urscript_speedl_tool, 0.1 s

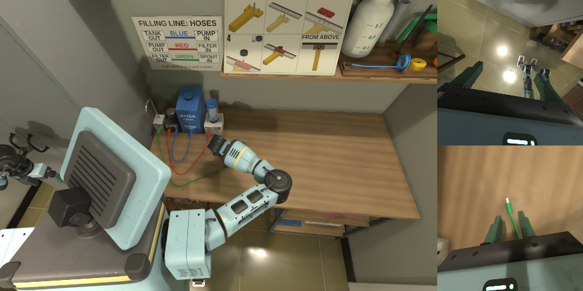R 38 970 522, 44 89 13, 28 0 -96, 34. L -757 793 342, 0 100 0, 100 0 5, 110. Base. Camera 1030, -5 85 53, 100 6 0

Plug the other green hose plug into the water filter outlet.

speedl(in_tool([0.027, -0.010, 0.079, 0.00, 0.00, 0.00]), a=5) # right
rq_move(176) # right
speedl(in_tool([0.000, 0.000, 0.000, 0.00, 0.00, 0.00]), a=5) # left
rq_move(0) # left
set_base([0.000, 0.000, 0.00])
